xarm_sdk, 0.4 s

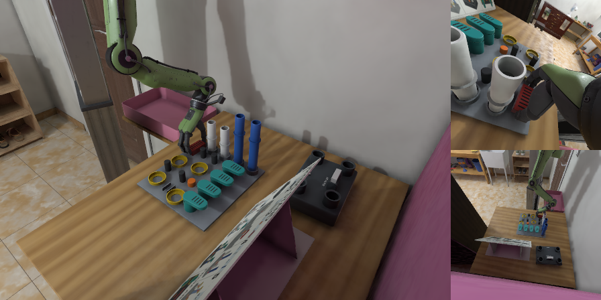R 171 -355 29, 9 -12 -99, -94 -33 -5, 62, tips 15 8 124, 24 85 125, 6 85 125, -10 40 64. Base. Camera -123 -1153 662, 37 70 -61, 89 -46 0
arm.set_servo_cartesian([170.8, -355.2, 29.2, -177.0, -8.0, -71.4])
arm.set_gripper_position(547)
arm.move_thumb(15.2, 8.0, 124.1)
arm.move_index(23.8, 84.6, 125.2)
arm.move_middle(6.3, 85.1, 125.2)
arm.move_ring(-10.1, 40.1, 63.6)
base.move(0.0, 0.0, 0.0)

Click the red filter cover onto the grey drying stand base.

arm.set_servo_cartesian([170.7, -354.8, 45.7, -177.4, -8.3, -71.0])
arm.set_gripper_position(414)
arm.move_thumb(16.9, 35.5, 121.1)
arm.move_index(22.8, 68.6, 124.2)
arm.move_middle(6.3, 71.1, 123.2)
arm.move_ring(-10.0, 40.6, 59.4)
